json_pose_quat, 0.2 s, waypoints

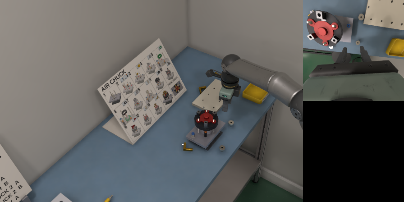R 619 46 146, 3 1 -100, 54 -84 1, 41. Base. Camera -197 790 1256, 64 -31 -70, -51 -85 -9
{"arm": {"position": [0.619, 0.046, 0.146], "rotation": [0.000, 0.959, 0.283, 0.017], "gripper": 0.041}, "base": [0.000, 0.000, 0.000]}

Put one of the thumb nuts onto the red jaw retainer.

{"arm": {"position": [0.616, 0.024, 0.105], "rotation": [0.000, 0.943, 0.333, 0.003]}}
